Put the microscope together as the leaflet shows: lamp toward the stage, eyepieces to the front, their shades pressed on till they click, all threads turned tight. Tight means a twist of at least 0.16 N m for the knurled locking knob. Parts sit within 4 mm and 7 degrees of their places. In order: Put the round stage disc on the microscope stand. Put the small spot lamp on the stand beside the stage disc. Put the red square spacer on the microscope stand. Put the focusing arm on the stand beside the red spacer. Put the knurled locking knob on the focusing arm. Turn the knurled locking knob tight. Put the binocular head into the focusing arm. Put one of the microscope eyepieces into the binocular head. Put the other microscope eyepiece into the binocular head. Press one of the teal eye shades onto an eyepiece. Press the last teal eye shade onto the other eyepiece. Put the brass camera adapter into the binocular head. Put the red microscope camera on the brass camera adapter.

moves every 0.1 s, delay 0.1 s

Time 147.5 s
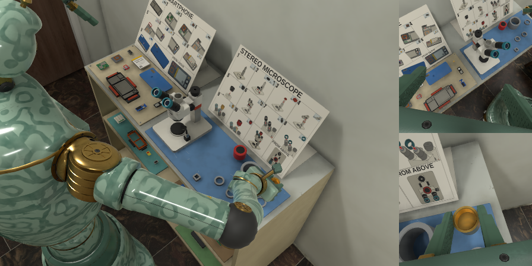C553 R563764402558567546561502421034e517679325 L424663491561579503488514402110e333661499

R491480507500499500500
R482474515500496500500
R473473523500492500500
R467474529500488500500
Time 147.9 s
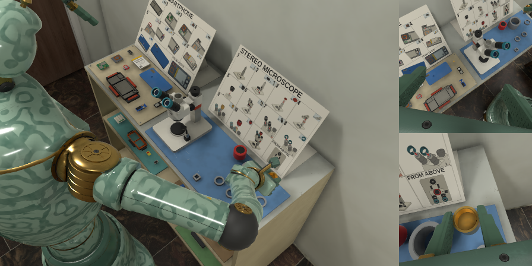C553 R557756406556567548564501423034e517675323 L424663491561579503488514402110e333661499

R464475531500486500500
R463475532500484500500e503492506
R462476532501483500500e504490508
R462478531501483500500e504492510
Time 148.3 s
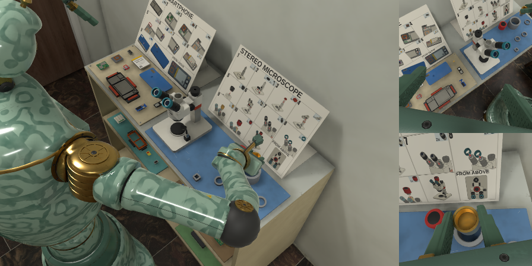C553 R542745420545567559579501439034e519672325 L424663491561579503488514402110e333661499

R462479531500482500500
R463479530500482500500
R463479530500482500500
R463480530500482500500
